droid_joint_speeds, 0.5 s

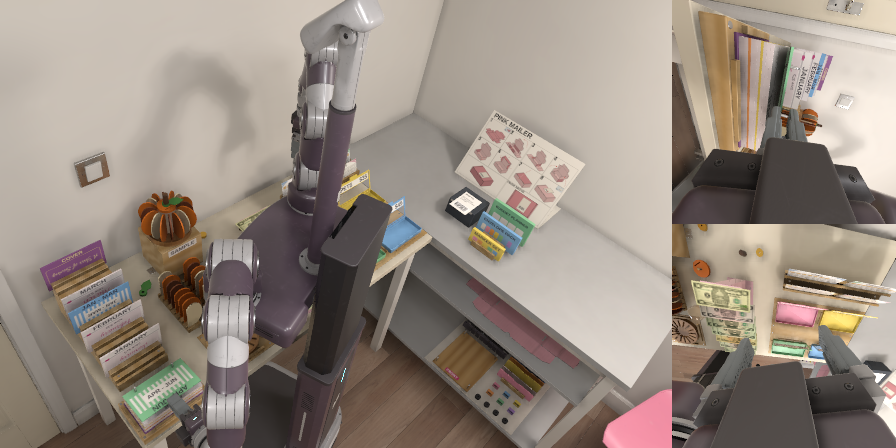R joints 58 1 22 124 0 33 -59, 205 -421 371, 0 0 -100, 1 -100 0, 94. L joints 121 83 37 65 -139 -74 86, 117 364 103, 93 -32 -20, 19 -7 98, 12. Torso joints 888. Base. Camera -369 819 1434, 22 -67 -71, -89 -44 13

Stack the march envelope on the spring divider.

[0.00, 0.00, 0.00, 0.00, 0.00, 0.00, 0.00, 0.00, -0.22, -0.68, 0.39, 0.64, 0.49, 0.30, -0.47, 0.87, 0.000, 0.000, 0.000, 0.000]
